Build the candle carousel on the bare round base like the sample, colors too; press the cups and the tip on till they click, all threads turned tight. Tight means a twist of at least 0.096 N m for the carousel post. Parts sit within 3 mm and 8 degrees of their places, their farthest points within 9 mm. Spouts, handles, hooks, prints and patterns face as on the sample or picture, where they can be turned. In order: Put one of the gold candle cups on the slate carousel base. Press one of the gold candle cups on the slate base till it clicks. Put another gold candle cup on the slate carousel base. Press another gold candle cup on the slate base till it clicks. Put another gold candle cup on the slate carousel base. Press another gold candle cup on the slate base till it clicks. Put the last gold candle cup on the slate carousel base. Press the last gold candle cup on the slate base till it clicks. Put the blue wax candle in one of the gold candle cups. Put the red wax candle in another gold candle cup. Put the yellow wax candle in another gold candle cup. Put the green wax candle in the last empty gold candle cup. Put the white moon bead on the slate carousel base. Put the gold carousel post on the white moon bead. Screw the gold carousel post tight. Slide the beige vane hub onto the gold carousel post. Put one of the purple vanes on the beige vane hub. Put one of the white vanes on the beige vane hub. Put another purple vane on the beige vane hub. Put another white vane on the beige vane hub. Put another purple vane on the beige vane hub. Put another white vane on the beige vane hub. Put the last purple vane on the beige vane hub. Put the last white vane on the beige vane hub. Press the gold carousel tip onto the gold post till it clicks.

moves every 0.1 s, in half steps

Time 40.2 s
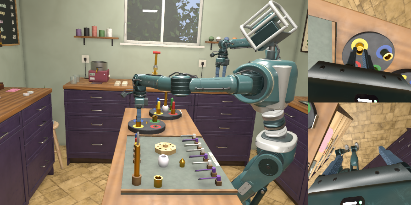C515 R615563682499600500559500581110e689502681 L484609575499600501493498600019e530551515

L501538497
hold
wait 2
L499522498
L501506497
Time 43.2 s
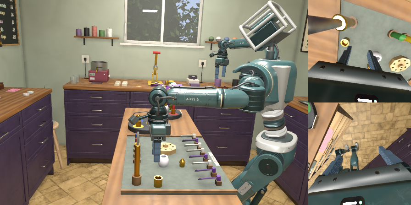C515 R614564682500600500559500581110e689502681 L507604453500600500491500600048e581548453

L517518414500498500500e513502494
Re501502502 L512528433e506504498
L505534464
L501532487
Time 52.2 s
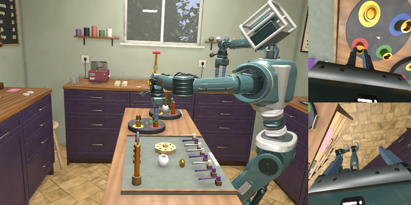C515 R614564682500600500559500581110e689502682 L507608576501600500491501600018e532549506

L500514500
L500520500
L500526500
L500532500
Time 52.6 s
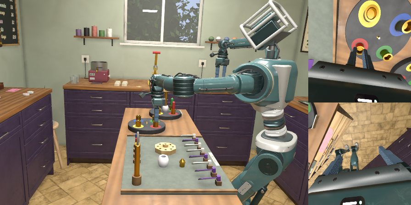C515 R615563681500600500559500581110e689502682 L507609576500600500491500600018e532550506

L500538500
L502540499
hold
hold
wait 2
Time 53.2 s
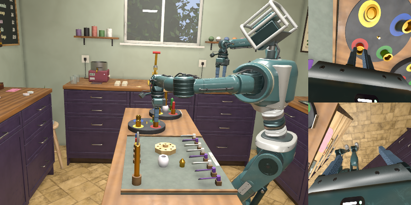C515 R615564681499600500559500581110e689502682 L507610576500600500490500600018e532550506

L500522500
L499506498498500497500e498492504
L495482489498496497500
L488460474500490500518
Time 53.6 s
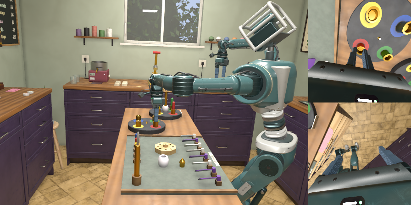C515 R614564682500600500559500581110e689503681 L507607575501600499489501599018e532549506

L480450449501478502500
L472462425500468500500
L466476413500464500500
L464482409498462501500
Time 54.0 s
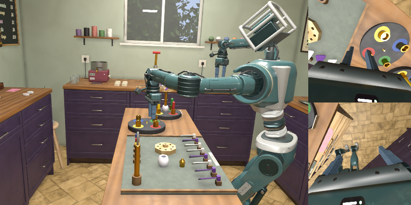C515 R614563682500600500559500581110e689503681 L502600561501600500470500595036e536546495

L466484408498462501500
L465484411500462500500e529492449
L465486411500462500500
L464486409498462501500
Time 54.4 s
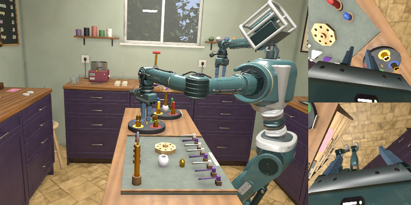C515 R614564682500600500559500581110e689502682 L494596540501600500441500581036e542545484

L464490409498462501500
L466492413499464503500
L471506424498468501500
L479520440498474501500
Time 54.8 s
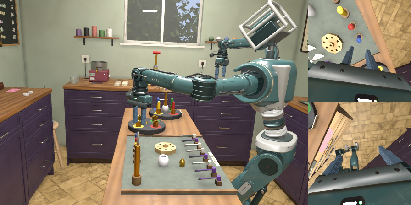C515 R614564682500600500559500581110e689502682 L487596522500600500423500564036e546546478

L487530468500486500500
L495532489
L500520500
hold
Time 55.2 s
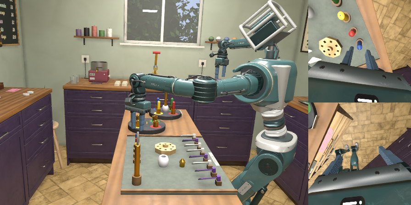C515 R614564682500600500559500581110e689502682 L486601519501600500420500561036e547547477

L500500500
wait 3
L500512500
L498526501498498501500
L500540500
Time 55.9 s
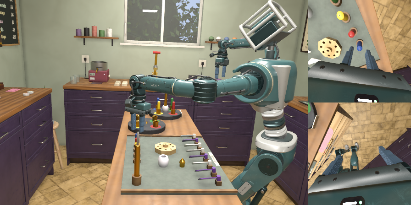C515 R614564682500600500559500581110e689502682 L486604519500600500420500560036e547547477

L500546500
L500544500
L500534500
L500518500
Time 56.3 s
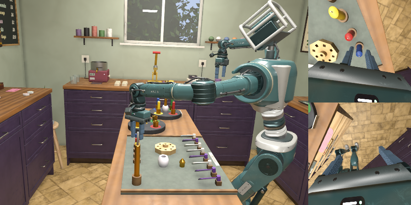C515 R614564682500600500559500581110e689502682 L486612520500600499420501560036e547549477

hold
hold
L500500500501500502464
hold
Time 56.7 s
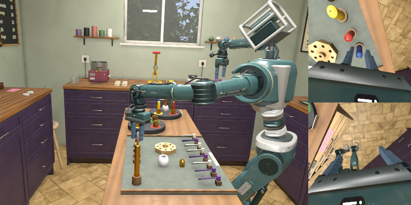C515 R614564682500600500559500581110e689502682 L486613520499600500420500560029e547549477

hold
hold
hold
hold
L500496500
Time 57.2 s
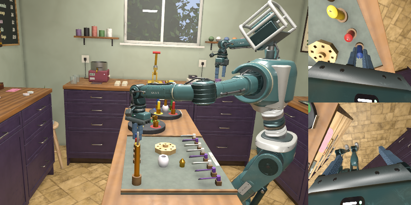C515 R614564682500600500559500581110e689502682 L486613520499600500420500560017e547549477

L500484500
L499468503
L499454510
L499446522
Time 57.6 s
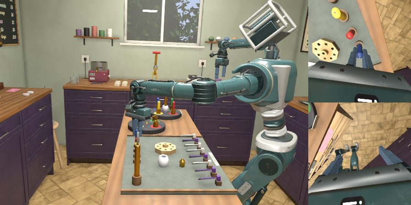C515 R614564682500600500559500581110e689502682 L486607520499600500420500560017e547548477

Re502500499 L498450546e480486524
L497462570e469486541
L496472592e461490555
L496480602e459490566
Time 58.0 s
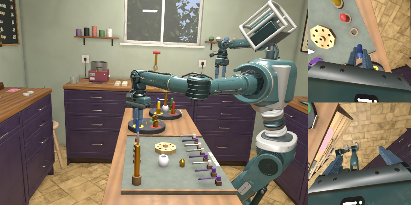C515 R614564682500600500559500581110e689502681 L486599531499600499420500560017e541546484

L496484606
L496484606
L496486606
L496486606
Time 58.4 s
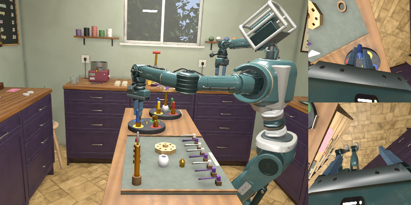C515 R614564682500600500559500581110e689502681 L484595557500600499420500560017e534544500

L496486606
L496484606
L496484606
L497486604e495484600
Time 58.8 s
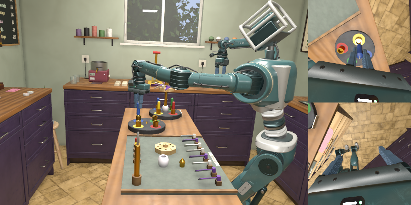C515 R614564682500600500559500581110e689502681 L484592576500600499420500560017e529543521

L496492592e500488594
L497498578
L497514556
L498524539
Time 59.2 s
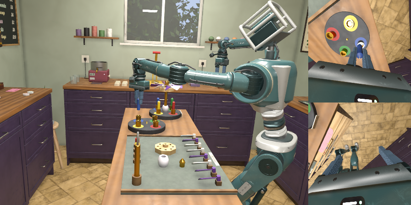C515 R614564682500600500559500581110e689502681 L483592596500600499420500560017e530542538

L498530520
L499530506
L499518498
hold
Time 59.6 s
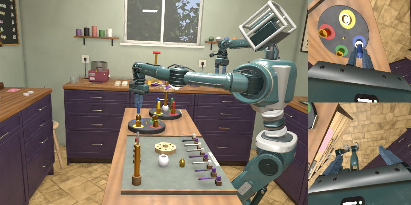C515 R614564682500600500559500581110e689502681 L482597598500600500420500560017e530545541

L500500500
hold
hold
L503510501
L506520501500502500500
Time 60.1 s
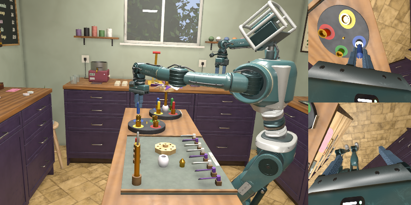C515 R614564682500600500559500581110e689502681 L483598599500600500420500560017e530545541

L504524500
L502524499
L500526500
L500528500
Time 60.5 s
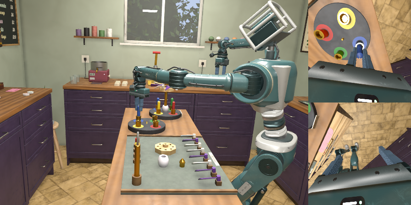C515 R614563682500600500559500581110e689502681 L483603598499600500420500561017e530548540

L502530499
L502528499
hold
hold
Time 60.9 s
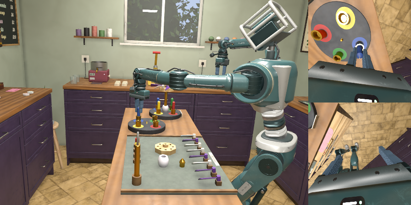C515 R614563682500600500559500581110e689502681 L483605598499600500420499561017e530549540

L500518500
L500512500
L500508500
L500504500
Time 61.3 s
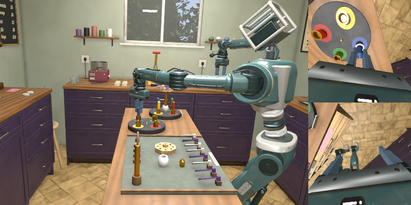C515 R614564682500600500559500581110e689502681 L483605598499600500420500561017e530549540

L500502500
hold
hold
L502502499500500500510
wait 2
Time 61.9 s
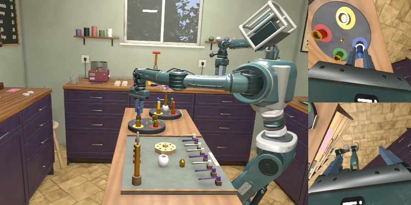C515 R614564682500600500559500581110e689502681 L483605598499600500421500561025e530549540

hold
L498492501
L498478501
L500458500
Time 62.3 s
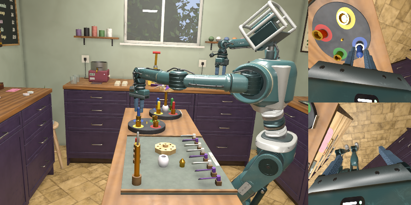C515 R614564682500600500559500581110e689502681 L483603598500600500420500561027e530548540

L500438500e502466499
L500436486e499464484
L501452460e495474458
L500472429499500498509
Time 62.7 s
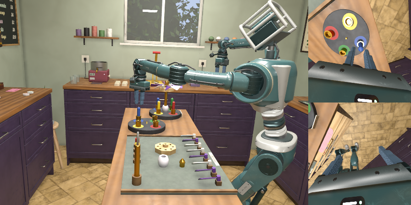C515 R614564682500600500559500581110e689502681 L483591595499600500421500561027e530542536

L504488408
L504496398
L504504394
L504506394
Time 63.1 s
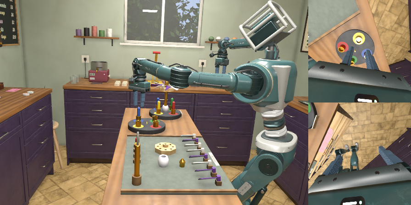C515 R614564682500600500559500581110e689502681 L484590574500600500421500561036e530542515

L504506394499502498500
L502506395e525498416
L502506395
L504504394
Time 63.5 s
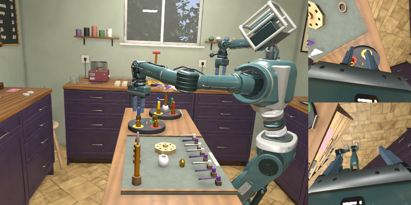C515 R614564682500600500559500581110e689503681 L485591551500600499421500562036e535543497

L504504394
L505506395502502499500
L503506396
L503506396
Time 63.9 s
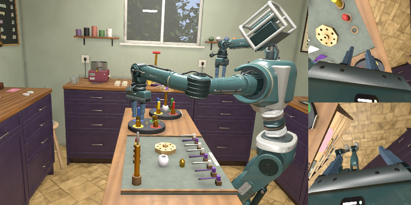C515 R614564682500600500559500581110e689502681 L486592529500600500422500562036e544545482

L503510396
L502518406
L501528426
L502534454497502499500
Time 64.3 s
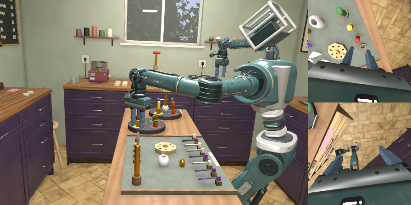C515 R614564682500600500559500581110e689502681 L487596510500600501422500562036e551547472

L502534480
L500526496
L500512500
hold
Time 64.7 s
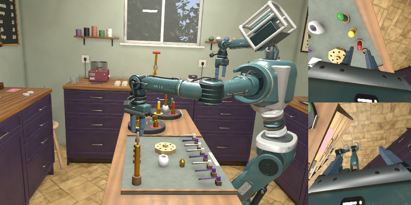C515 R614564682500600500559500581110e689502681 L487601507500600499422501563036e552547471

hold
L500500500
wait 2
L500512500502498499500
L499526503
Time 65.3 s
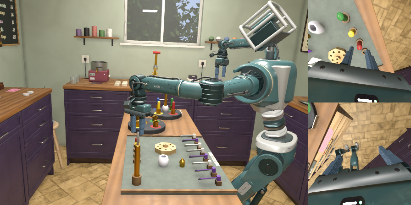C515 R614564682500600500559500581110e689502681 L487602507501600500422501563036e552547471

L499540503
L500546500
L500542500
L500532500
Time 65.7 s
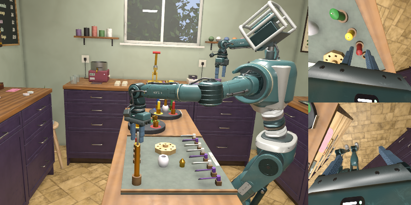C515 R614564682500600500559500581110e689502681 L487611507501600500422501562036e552549472

L500518500
hold
hold
L500500500501500502464
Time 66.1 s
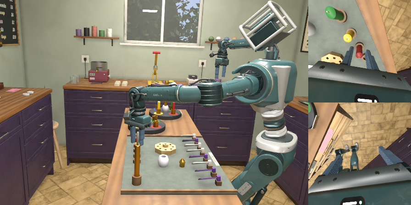C515 R614564682500600500559500581110e689502681 L487613507501600500422501562036e552549472

hold
hold
hold
hold
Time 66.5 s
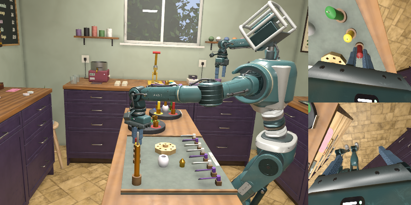C515 R614564682500600500559500581110e689502681 L487613507500600501422500562017e552549472

hold
L500496500
L500482500
L501466502
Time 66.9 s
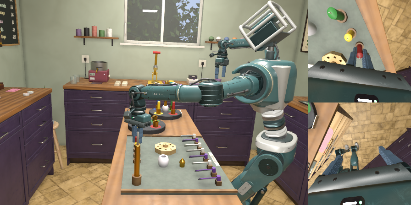C515 R614564682500600500559500581110e689502681 L487611507500600501422500562017e552549472

L502452511
L506444525
L515450550
L522462576e481490519
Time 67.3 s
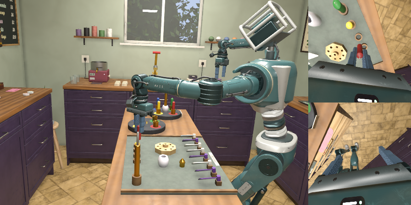C515 R614564682500600500559500581110e689502681 L489600515500600500422500562017e552548472

L527472596499500498500e474488530
Re500496500 L532480603e470488535
L534484606
L531482606
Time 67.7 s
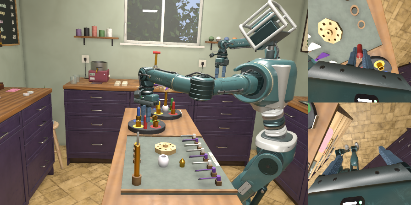C515 R614564682500600500559500581110e689502681 L496596537501600500422501562017e545545479

L531482606
L532484607
L534484606e465488565
L533484605e466484571
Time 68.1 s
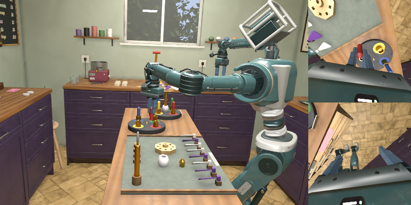C515 R614564682500600500559500581110e689502681 L502592559501600500422501562017e537544492

L529488595
L525496581
L519510561
L512522542
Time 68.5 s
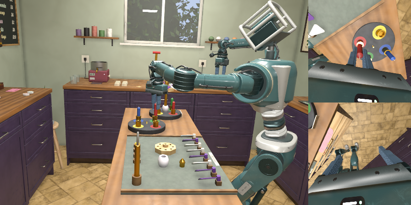C515 R614564682500600500559500581110e689502681 L507592574501600499422501562017e532543504

L506530520
L502532506
L500522500
hold
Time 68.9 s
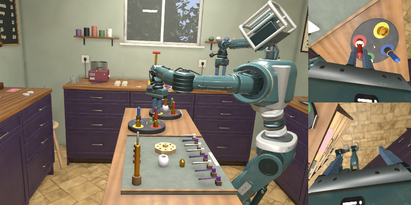C515 R614564682500600500559500581110e689502681 L507598577501600500422501562017e532545506

hold
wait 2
L501508497501500502500
L501516497
L501524497
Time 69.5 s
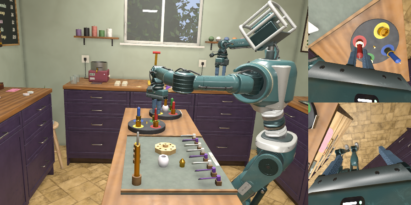C515 R614564682500600500559500581110e689502681 L507599576500600500422500562017e532545506

L500526500
L500526500
L500526500
L500528500
